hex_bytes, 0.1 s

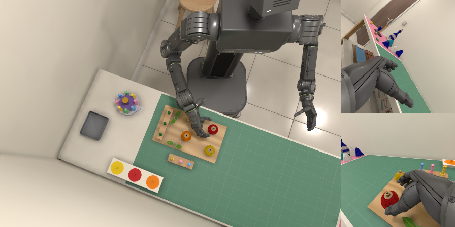R 165 1315 214, 72 68 -13, -18 0 -98, 68, tips 13 -1 105, 18 79 105, 3 80 105, -10 80 102, -24 81 90. L 628 1307 241, -66 -10 -74, -74 -8 67, 81, tips 13 10 103, 18 -89 104, 3 -89 105, -11 -90 102, -24 -88 86. Base. Camera 1384, -2 98 21, 100 2 0

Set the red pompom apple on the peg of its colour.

7F380185D800800800283800800800800800800800800800800800800800800800800800800800800800000800800800800800800800800800800800800800800800800800800
